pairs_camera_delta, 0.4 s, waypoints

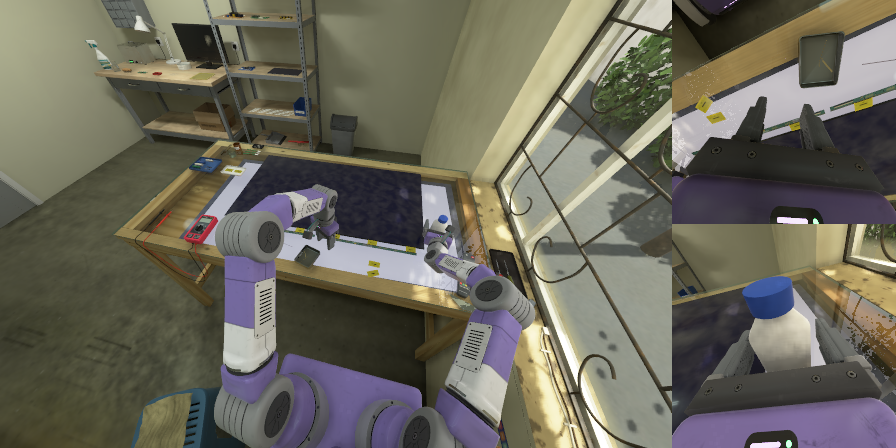R 444 8 976, 35 -56 75, 93 27 -24, 84. L -39 66 850, 0 65 76, -70 -54 47, 47. Camera 808, 0 -65 -76

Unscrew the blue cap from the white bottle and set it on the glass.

R: position x=+0 y=+0 z=-1 grip=-14 | L: position x=+82 y=-19 z=-48 rotation rx=+0.1 ry=+11.7 rz=+13.8
